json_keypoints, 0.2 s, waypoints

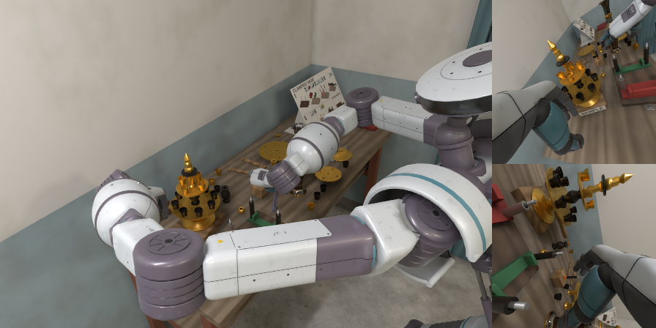R 666 76 165, 25 -62 -74, 95 31 7, 100, tips 21 -3 153, 30 118 155, 6 118 155. L 745 500 203, 0 0 -100, -64 76 0, 43, tips 21 -26 153, 30 -89 155, 5 -90 155. Base. Camera -140 765 983, 67 -49 -56, -62 -78 -7
{"right": {"points": [635.8, 150.4, 254.3, 609.1, 57.5, 161.2, 723.3, 94.5, 169.3], "thumb": [20.8, -2.6, 153.2], "index": [30.1, 118.3, 155.0], "middle": [6.0, 118.0, 154.5]}, "left": {"points": [745.2, 500.0, 323.4, 724.4, 523.9, 203.5, 765.1, 475.7, 203.4], "thumb": [21.1, -25.8, 153.1], "index": [30.0, -89.2, 155.0], "middle": [5.4, -89.5, 154.7]}, "base": [0.0, 0.0, 0.000]}

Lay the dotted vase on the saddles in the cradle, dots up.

{"right": {"points": [623.8, 124.8, 233.8, 606.1, 17.7, 154.9, 718.0, 61.8, 161.8], "thumb": [20.9, -2.5, 153.2], "index": [30.1, 118.5, 154.9], "middle": [6.0, 118.9, 154.5]}, "left": {"points": [744.8, 499.6, 323.1, 723.8, 523.7, 203.2, 764.7, 475.3, 203.0], "thumb": [21.2, -25.5, 153.1], "index": [30.1, -89.2, 155.0], "middle": [5.4, -89.5, 154.8]}, "base": [-0.1, 0.0, 0.000]}
